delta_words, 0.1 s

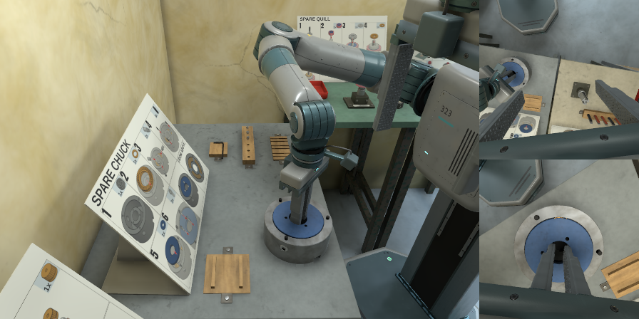R 137 573 550, 0 100 0, -62 0 -78, 16. L 222 234 340, 0 100 0, 32 0 -95, 128. Base. Camera 648, 0 59 80, 100 0 0

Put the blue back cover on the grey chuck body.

R down 4 tipaway 0 open 12 L right 0 tipaway 0 B500500500
